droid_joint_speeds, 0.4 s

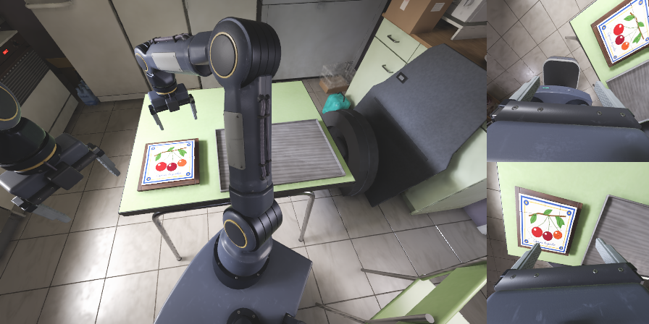R joints 15 18 -1 86 -20 72 24, 456 -389 208, 1 0 -100, -56 -83 0, 110. L joints -48 30 0 77 -13 88 50, 373 -59 318, 0 0 -100, 0 -100 0, 110. Torso joints 443. Base. Head -60 55. Camera 8 -64 686, 28 -49 -82, -87 -49 0

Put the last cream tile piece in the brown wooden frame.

done
